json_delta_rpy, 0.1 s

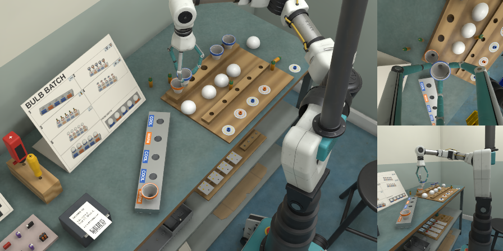R 579 -136 161, -1 0 -100, -99 15 1, 50, tips 0 -31 199, 28 16 199, -27 16 199. Base. Camera -160 900 1488, 35 -50 -79, -82 -57 0

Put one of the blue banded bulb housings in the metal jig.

{"arm": {"position": {"x": -6.9, "y": 21.3, "z": -1.9}, "rotation": {"roll": -0.1, "pitch": 0.0, "yaw": -2.0}, "grip": 0.20}}
